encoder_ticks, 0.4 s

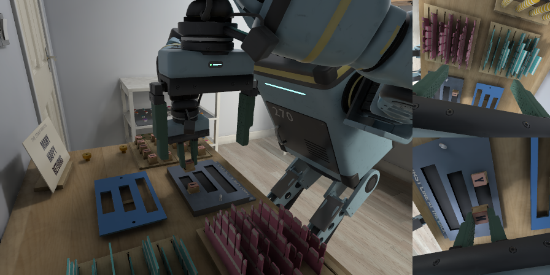R joints 139 8 -109 86 -68 77 -14, 496 11 68, -7 -1 -100, 100 -6 -7, 23. L joints 142 37 -86 69 99 -111 121, 596 294 255, 0 1 -100, 100 -5 0, 110. Torso joints 331. Base. Camera 752 587 398, -44 -82 -38, -89 46 3
3633,2134,810,3031,1278,2922,1892,23,3659,2471,1074,2837,3172,788,3429,110,331,0,0,2048

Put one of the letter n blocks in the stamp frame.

3607,2078,816,2954,1279,2927,1876,12,3659,2471,1074,2838,3173,789,3429,110,331,0,0,2048
